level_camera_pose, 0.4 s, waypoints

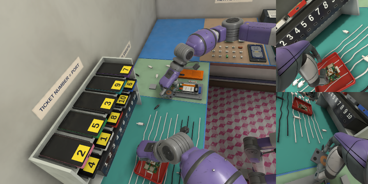R 58 669 608, -1 100 0, -83 -1 -56, 23, tips 17 20 107, 17 73 108, 6 45 64, -10 43 57. L -50 657 283, 0 100 0, 89 0 -46, 12, tips 18 -28 107, 18 -66 108, 6 -44 74, -10 -40 66. Base. Camera 719, -11 71 69, 99 15 0
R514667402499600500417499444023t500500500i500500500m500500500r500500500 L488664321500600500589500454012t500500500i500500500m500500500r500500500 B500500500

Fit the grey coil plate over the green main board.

R521667415499600500400499500008t500509498i502490497
